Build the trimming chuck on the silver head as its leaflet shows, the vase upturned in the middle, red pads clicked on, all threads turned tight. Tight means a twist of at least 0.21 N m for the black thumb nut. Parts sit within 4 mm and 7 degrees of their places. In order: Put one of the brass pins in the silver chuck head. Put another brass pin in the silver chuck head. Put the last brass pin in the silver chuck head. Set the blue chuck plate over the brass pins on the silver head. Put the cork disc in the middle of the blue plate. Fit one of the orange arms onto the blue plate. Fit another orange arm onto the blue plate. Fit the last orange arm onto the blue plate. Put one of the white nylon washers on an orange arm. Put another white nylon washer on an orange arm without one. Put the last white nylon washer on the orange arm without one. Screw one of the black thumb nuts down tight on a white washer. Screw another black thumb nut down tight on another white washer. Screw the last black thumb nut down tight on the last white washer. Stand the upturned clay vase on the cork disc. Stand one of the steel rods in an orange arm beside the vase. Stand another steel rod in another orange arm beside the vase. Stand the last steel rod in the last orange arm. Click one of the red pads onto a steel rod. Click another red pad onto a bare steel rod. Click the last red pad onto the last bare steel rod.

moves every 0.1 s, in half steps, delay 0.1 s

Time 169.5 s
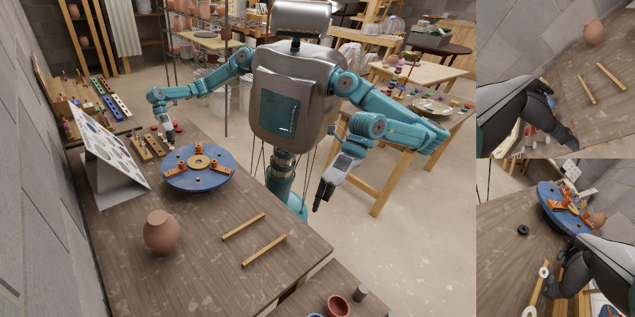C538 R421667492500600500544500410021t516522607i517572607m506543574e453627564 L561625368500600500565500576072t515512623i516394624m506456574e644597408

R502544496
R503540498
R502528499
R500518500
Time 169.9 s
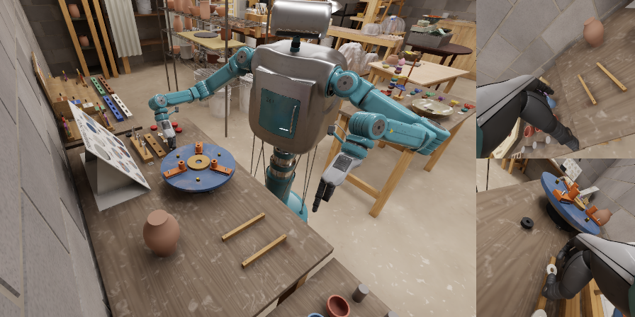C538 R421675492500600500544500410021t516522607i517572607m506543574e455630564 L561625368500600500565500576072t515512623i516394624m506456574e644597408

R500510500
R499504498
hold
R500500500
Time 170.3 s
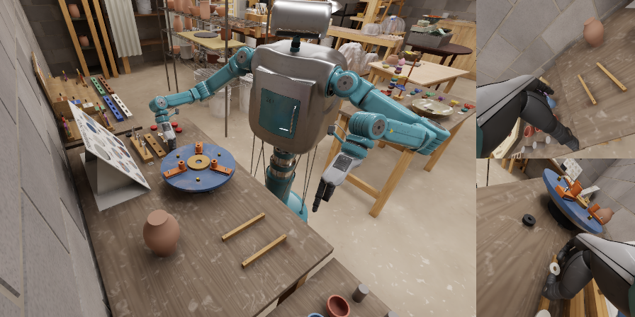C538 R421676491500600500544500410021t516522607i517572607m506543574e455630563 L561625368500600500565500576072t515512623i516394624m506456574e644597408

hold
Rt500503500i500498500
Rt501505500i501495501
hold
Ri501495500
Rt500502500i500495500
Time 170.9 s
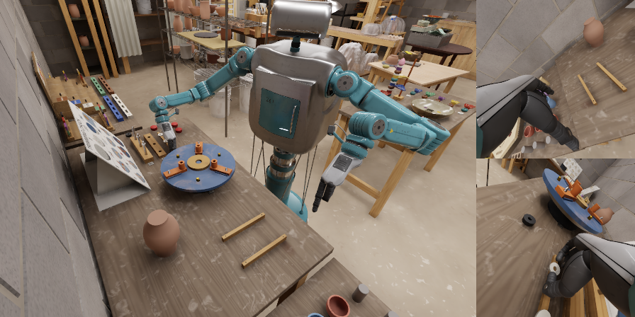C538 R421676491500600500544500410014t517526607i518567608m506543574e455630563 L561625368500600500565500576072t515512623i516394624m506456574e644597408

Ri500495500
Rt500502500i500495500
Rt501503500i501495500
Rt500501499i500498499
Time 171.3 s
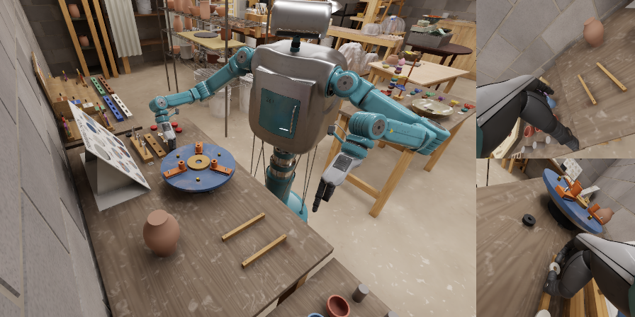C538 R421676491500600500544500410010t517528607i518562609m506543574e455630563 L562625368500600500565500576072t515512623i516394624m506456574e644597408

R500502500t500503498i500497498m500500497
hold
R500502500t500504498i501495498m500500497
Rm500500497
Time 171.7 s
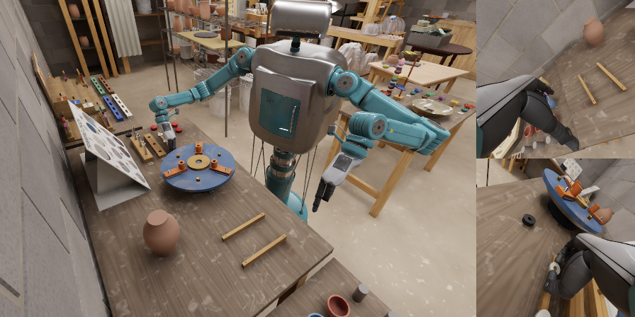C538 R421676491500600500544500410010t517528607i518563608m506543571e455630563 L562625368500600500565500576072t515512623i516394624m506456574e644597408

hold
Rm500500497
R500498500
R500490497m500500497
R501478494
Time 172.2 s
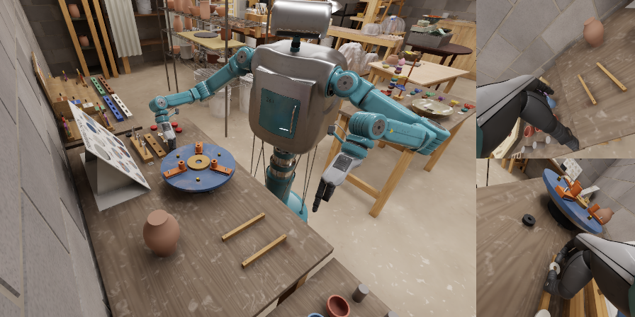C538 R421676491500600500544500410009t517529607i518563609m506543567e455630563 L561625368500600500565500576072t515512623i516394624m506456574e644597408

R502462483
R507446469m500501498
R512438450
R515436432
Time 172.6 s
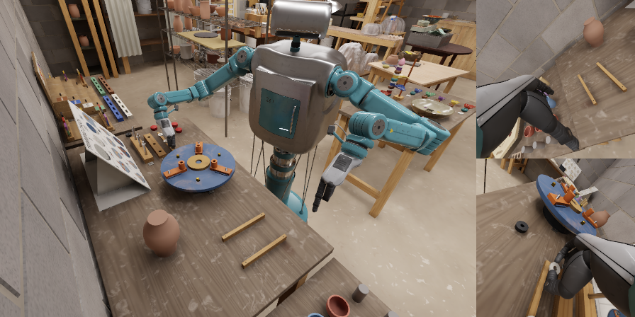C538 R422667487500600500544500410010t517529607i518563609m506544565e452628560 L561625368500600500565500576072t515512623i516394624m506456574e644597408

R518438420
R519440414
R520442413499498498500
R519444411t500501499i501495498m500500501
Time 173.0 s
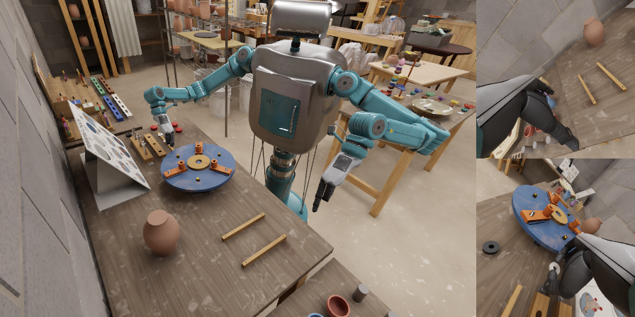C538 R426654470500600500544500410010t517529607i518563609m506544564e449625544 L561625368500600500565500576072t515512623i516394624m506456574e644597408

R520452408m500500502
R521462404m500500503
R522474401
R522482399
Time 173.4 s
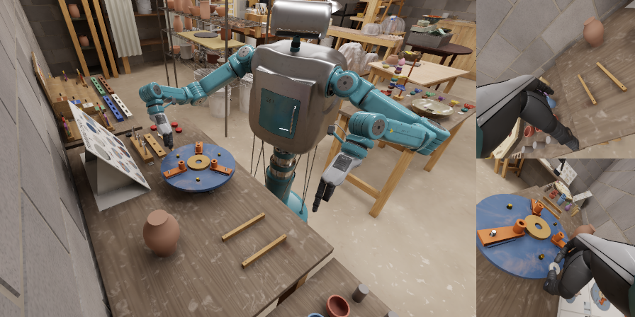C538 R430644450501600500545500411010t518528607i518563609m506544567e449619526 L561625368500600500565500576072t515512623i516394624m506456574e644597408

R522488399
R521494404t500502498
R518500420t500503498
R515504438i501495498m500500499
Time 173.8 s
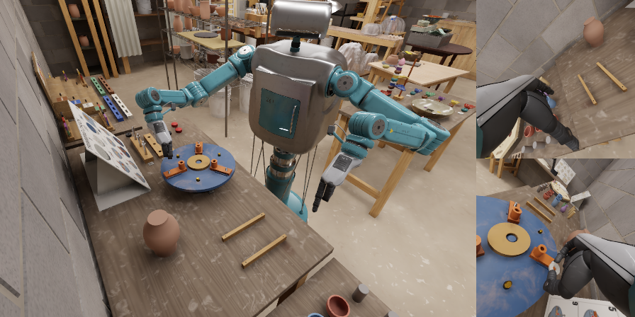C538 R435642429501600500545500411010t518528607i518563609m506544567e453611508 L562625368500600500565500576072t515512623i516394624m506456574e644597408

R509508463i501494497
R504510482m500500498
hold
hold
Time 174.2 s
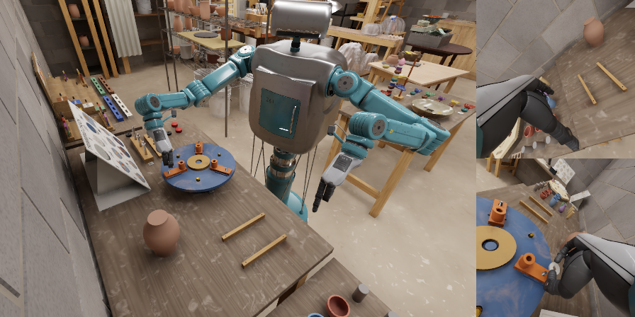C538 R436644422501600500545499411010t518528607i518563609m506544566e455608504 L561625368500600500565500576072t515512623i516394624m506456574e644597408

R500502500
Rt499502498i500495498
Ri500496498m500500501
Rm500500502
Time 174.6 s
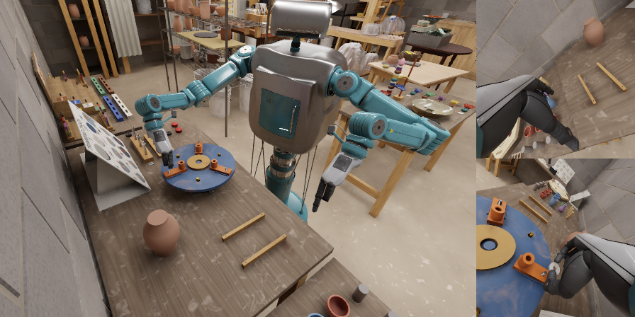C538 R436644422500600499545499411010t518528607i518563609m506544565e455608504 L561625368500600500565500576072t515512623i516394624m506456574e644597408

hold
hold
hold
R500504500
R500508500
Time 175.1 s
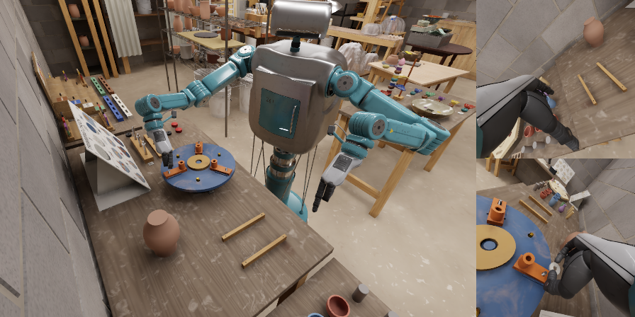C538 R436644422500600499545499411010t517529607i518563609m506544567e455609504 L562625368500600500565500576072t515512623i516394624m506456574e644597408

R500510500
R500510500
R500512500
R500512500501500502500
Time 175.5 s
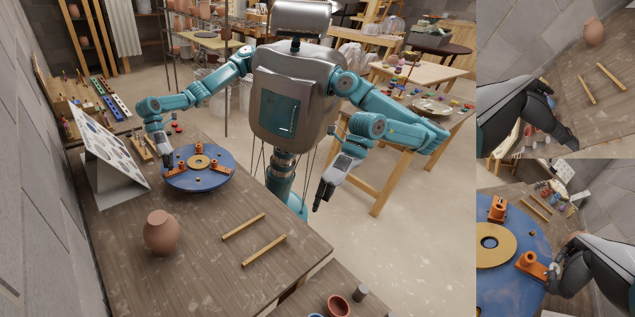C538 R436646422501600500545499411010t517529607i518563609m506544567e456609504 L562625368500600500565500576072t515512623i516394624m506456574e644597408

R500512500
R500512500500500500500
R500512500
R500510500
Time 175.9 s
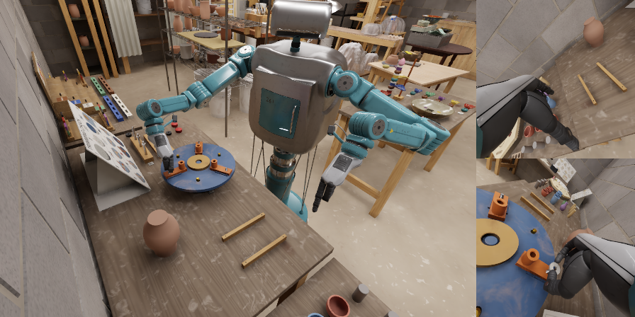C538 R436649422500600500545500411010t517529607i518563609m506544567e456610504 L561625368500600500565500576072t515512623i516394624m506456574e644597408

R500512500
R500512500
R500512500
R500512500
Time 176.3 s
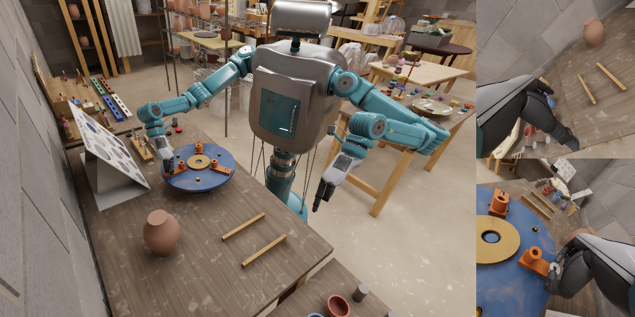C538 R436651422500600500545500411010t517529607i518563609m506544567e457611504 L561625368500600500565500576072t515512623i516394624m506456574e644597408

R500512500
R500510500
R500508500
hold
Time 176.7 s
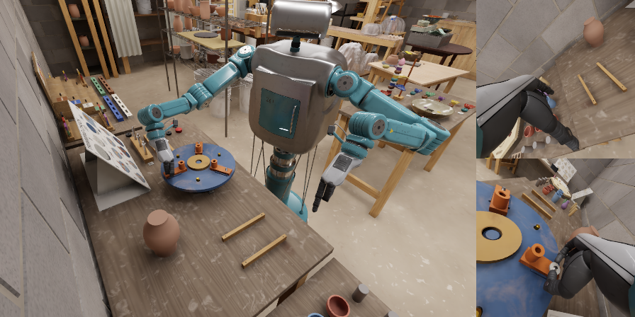C538 R436654422500600500545500411010t517529607i518563609m506544567e457612504 L561625368500600500565500576072t515512623i516394624m506456574e644597408

R500502500
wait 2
Rt500501499i501498499
Rt499500500i500499500
Rt500499500i500501500
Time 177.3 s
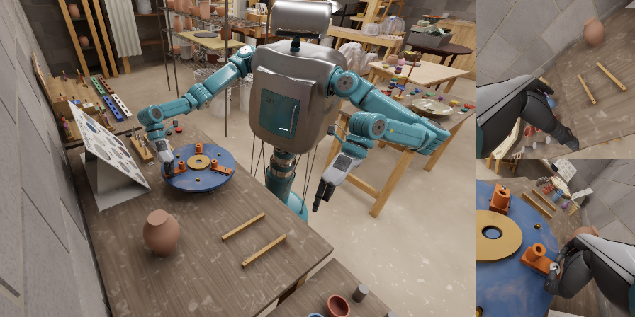C538 R436654422500600500545500411010t517529607i518563609m506544567e457612504 L561625368500600500565500576072t515512623i516394624m506456574e644597408

Rt500498500i500502500
Rt500497500i500503500
Rt500493500i499508499m500500503
Ri499508499m500499505
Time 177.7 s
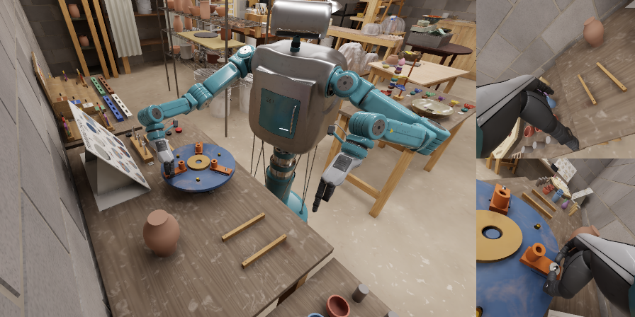C538 R436654422500600500545500411016t517525607i517567608m506544568e457612504 L561625368500600500565500576072t515512623i516394624m506456574e644597408

Rm500500505
Rm500500504
hold
hold
hold
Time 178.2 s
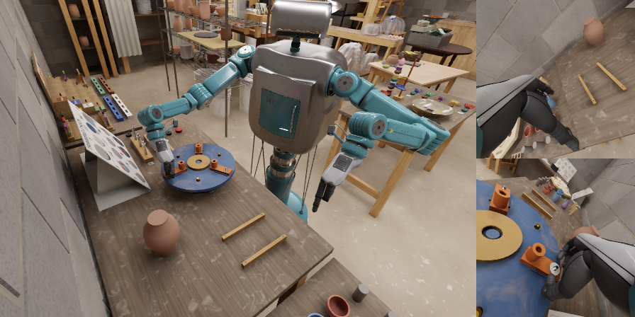C538 R436654422500600500545500411023t517521607i517573608m506544574e457612504 L561625368500600500565500576072t515512623i516394624m506456574e644597408

R500490503t500501500i500499500
R498478507
R490470523
R482468542
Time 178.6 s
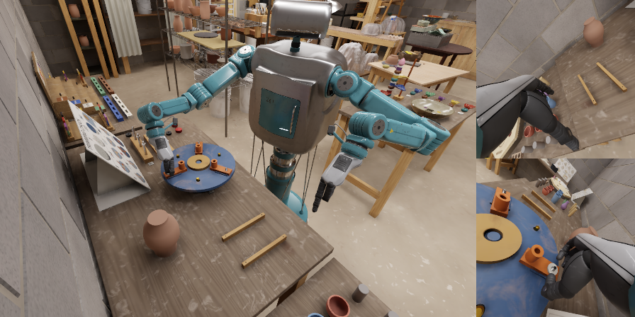C538 R435650424500600500545500411021t517522607i517572608m506544574e456612506 L562625368500600500565500576072t515512623i516394624m506456574e644597408

R475472568
R468480586
R464488600
R460492605
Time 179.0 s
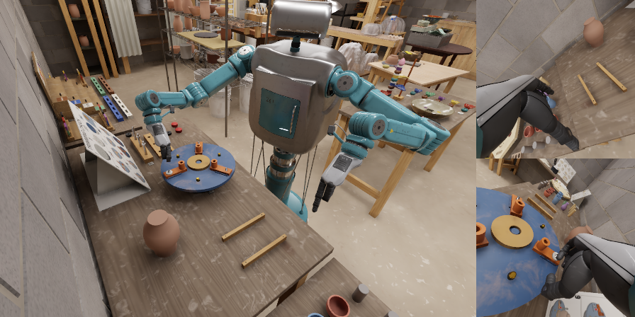C538 R429645441500600500545500410021t517522607i517572608m506544574e450617520 L561625368500600500565500576072t515512623i516394624m506456574e644597408

R458494609
R457496607
R459500606
R460506605
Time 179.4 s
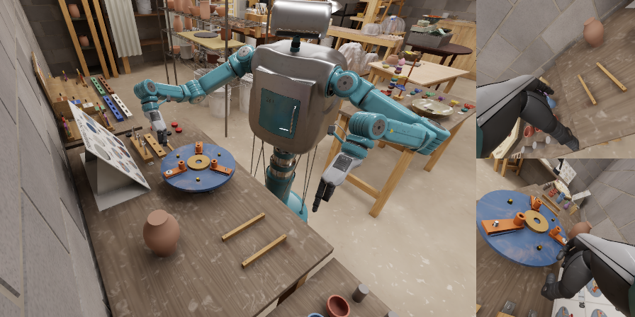C538 R420644464500600499545500410021t517522607i517572608m506544574e446619538 L561625368500600500565500576072t515512623i516394624m506456574e644597408

R460514605
R462522604
R461528602
R461534602
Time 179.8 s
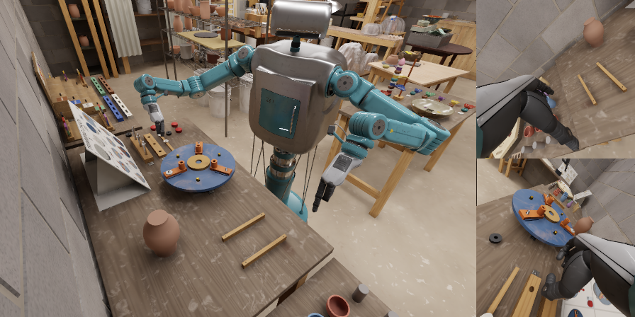C538 R412649486500600500545500411021t517522607i517572608m506544574e446620554 L561625368500600500565500576072t515512623i516394624m506456574e644597408

R461536602
R462536601
R463536598
R465536594
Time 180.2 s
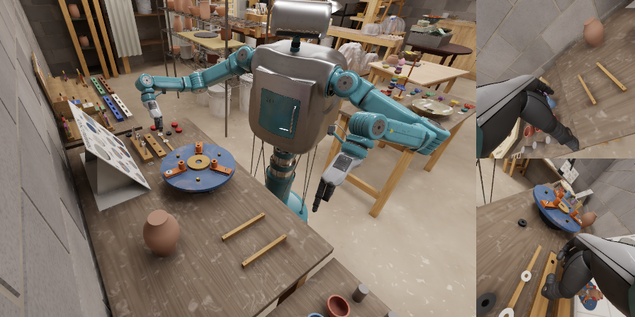C538 R404656507500600499545499411021t517522607i517572608m506544574e447618566 L561625368500600500565500576072t515512623i516394624m506456574e644597408

R469536580
R477532561
R487524536
R494514515
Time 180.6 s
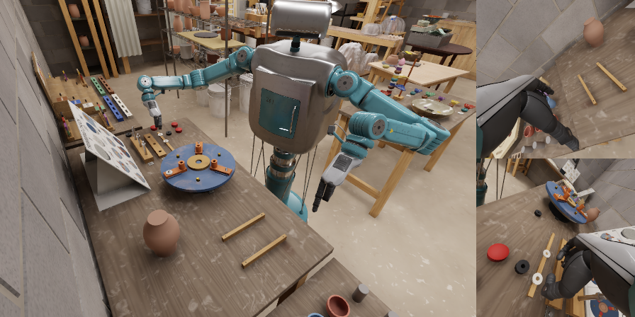C538 R399663521500600499545499411021t517522607i517572608m506544574e448617570 L561625368500600500565500576072t515512623i516394624m506456574e644597408

R497508505
R498506504
hold
hold
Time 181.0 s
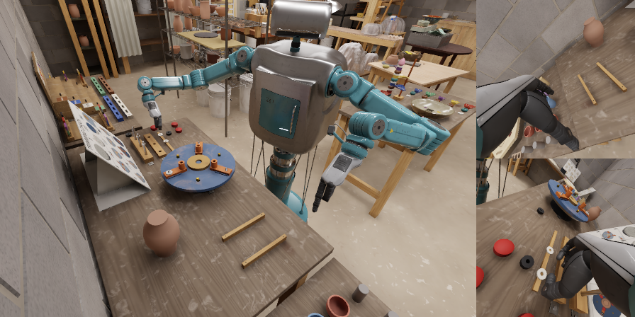C538 R399664522500600500545500411021t517522607i517572608m506544574e448617570 L561625368500600500565500576072t515512623i516394624m506456574e644597408

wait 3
R500512500
R502524499
R503538500
R501546502
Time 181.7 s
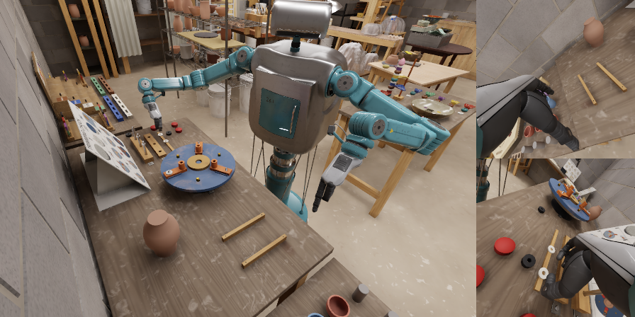C538 R399667522500600500545500411021t517522607i517572608m506544574e449619570 L561625368500600500565500576072t515512623i516394624m506456574e644597408

R501542502
R502530499
R500518500501500502500
R500510500
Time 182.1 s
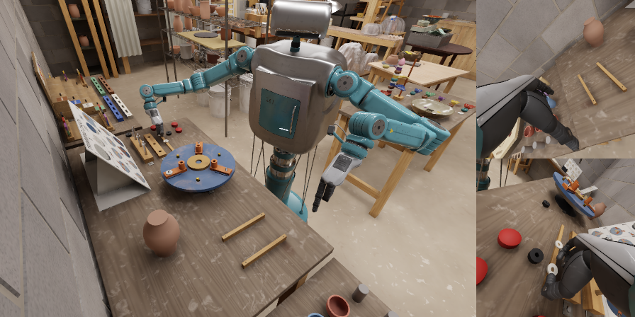C538 R399675522500600500545500411021t517522607i517572608m506544574e449621568 L561625368500600500565500576072t515512623i516394624m506456574e644597408

R500504500
hold
hold
Rt500505500i500495500
hold
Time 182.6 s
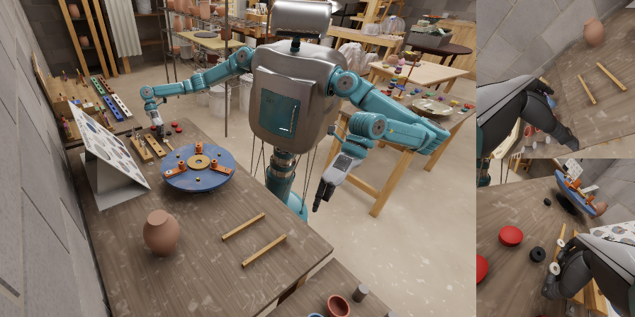C538 R399676522500600500545500411020t517523607i517571608m506544574e450621568 L561625368500600500565500576072t515512623i516394624m506456574e644597408

Ri501495500
Ri501495500
Rt500501499i501495500
Rt500502499i500495500
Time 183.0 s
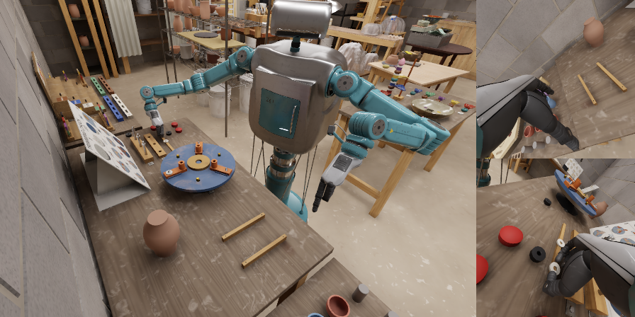C538 R399676522500600500545500411012t517527607i518564608m506544574e450621568 L561625368500600500565500576072t515512623i516394624m506456574e644597408

Rt500503500i500495500
Rt501500500i500499500
R500502500t500502499i500498499m500500499
Rt501503498i501497498m500500497
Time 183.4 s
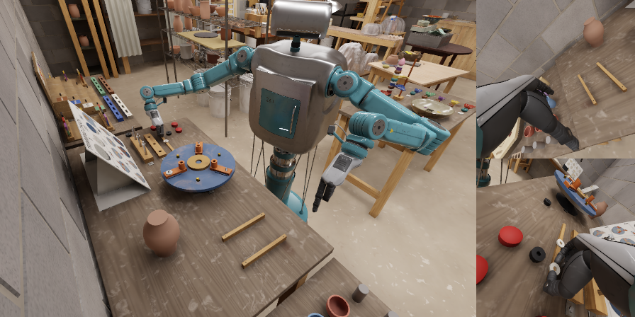C538 R399676522500600500545500411011t517527607i518562608m506544574e450621568 L562625368500600500565500576072t515512623i516394624m506456574e644597408

Rt500503498
Rt500504498i501495498m500500497
Rm500500497
Rm500500497
hold
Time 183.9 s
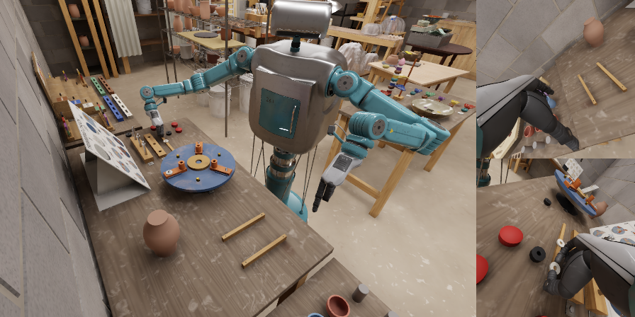C538 R399676522500600500545500411010t518528607i518563608m506544569e450621568 L562625368500600500565500576072t515512623i516394624m506456574e644597408

Rm500500497
hold
R500496500
R500486497m500501498
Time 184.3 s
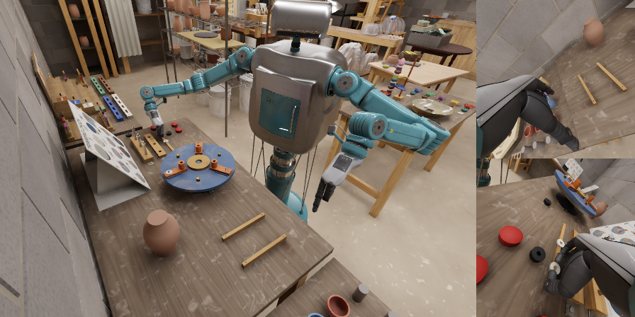C538 R399676522500600500545501411010t518529607i518563608m506544566e450621568 L562625368500600500565500576072t515512623i516394624m506456574e644597408

R504470489500502500500
R514458476500506500500
R525452457500510500500
R535452437499514498500
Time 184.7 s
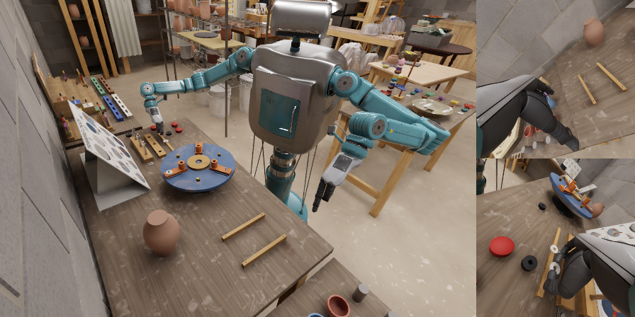C538 R402668517499600501541501409010t518529607i518563608m506545564e450621571 L561625368500600500565500576072t515512623i516394624m506456574e644597408

R542456421499516498500
R549460413499518498500
R551462409500520500500
R552464408499520498500
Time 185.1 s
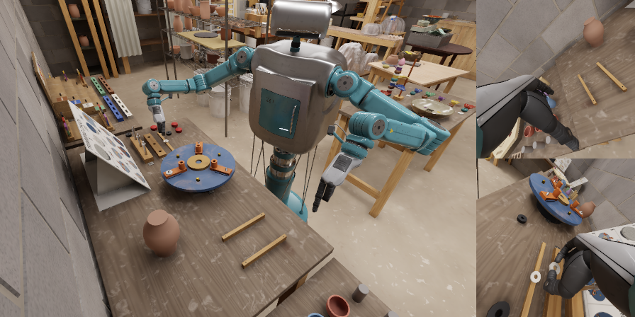C538 R412659499500600501529501404010t518529607i518563608m506545564e452623569 L562625368500600500565500576072t515512623i516394624m506456574e644597408

R551464409497520500500
R551464409497518500500t499502499
R551464409500518500500t499501499i501495498m500500501
R551464409500520500500t499502499
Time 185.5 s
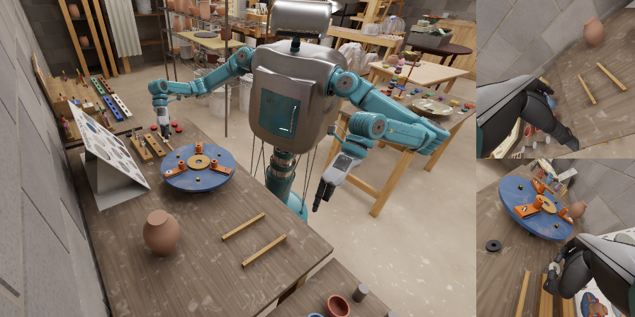C538 R422651480500600501515501401010t517529607i518563608m506545564e451626560 L561625368500600500565500576072t515512623i516394624m506456574e644597408

R555466411499520498500t499501498i500496498m500499502
R561470416499520498500m500499502
R569476423500520500500
R580482430498520501500m500500502
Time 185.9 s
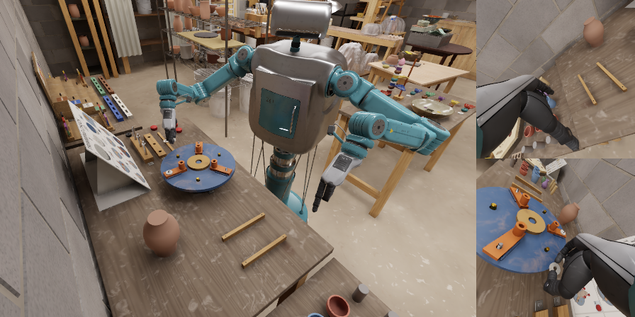C538 R435645462500600501501501400010t517528607i518563608m506544567e451628546 L561625368500600500565500576072t515512623i516394624m506456574e644597408

R589488438497520500500
R592492443497520500500t500502499
R594494444499520498500i501495498m500500499e535524434
R595494443500520500500t500503499m500500498
